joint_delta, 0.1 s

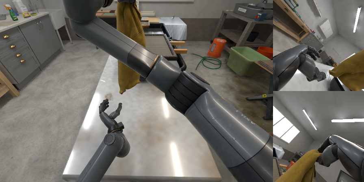R joints 88 4 -42 61 -34 -101 64, 679 14 1381, 69 -52 -51, 40 -31 86, 0, tips 15 35 123, 24 50 125, 6 52 127, -13 48 121. L joints -6 11 -31 116 105 57 -18, 569 122 940, 97 -24 1, -24 -97 -2, 57, tips 17 -10 124, 27 -83 124, 6 -83 125, -16 -84 121. Torso joints 661. Base. Head 0 42. Camera 134 0 1423, 74 0 -67, 0 -100 0

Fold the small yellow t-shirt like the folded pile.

R514491499472502499507500t508539480i498475487m500484491r500500500 L520494483485510540508501t500500500i501500500m500500500r500500500 B500500500
